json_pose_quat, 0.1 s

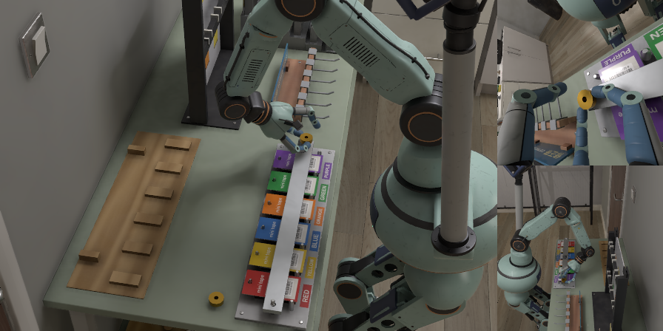R 239 -135 872, -66 -39 -64, 56 32 -77, 42, tips 0 -32 146, 22 16 144, -23 17 145. Base. Camera 104 1310 2121, 14 -72 -68, -98 -19 0
{"arm": {"position": [0.239, -0.135, 0.872], "rotation": [0.210, -0.454, -0.783, 0.369], "gripper": 0.042, "thumb": [0.000, -0.032, 0.146], "index": [0.022, 0.016, 0.144], "middle": [-0.023, 0.017, 0.145]}, "base": [0.000, 0.000, 0.000]}

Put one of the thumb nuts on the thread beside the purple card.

{"arm": {"position": [0.239, -0.135, 0.879], "gripper": 0.045, "thumb": [0.000, -0.031, 0.146], "index": [0.026, 0.017, 0.146], "middle": [-0.023, 0.018, 0.145]}}
